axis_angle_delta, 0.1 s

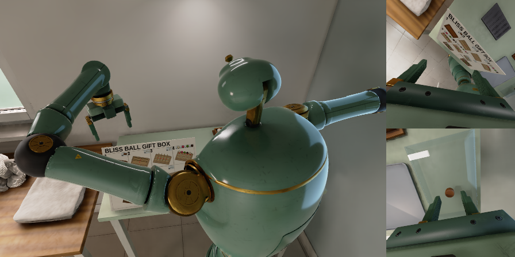R 137 -503 102, 0 -1 -100, -48 -88 1, 48. L 425 277 433, 0 0 -100, 0 -100 0, 110. Base. Camera -240 399 891, 65 -46 -61, -60 -80 -3

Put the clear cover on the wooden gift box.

right position: 0.0 0.1 -0.6
left position: 0.0 0.0 0.0
base: 0.0 0.0 0.0
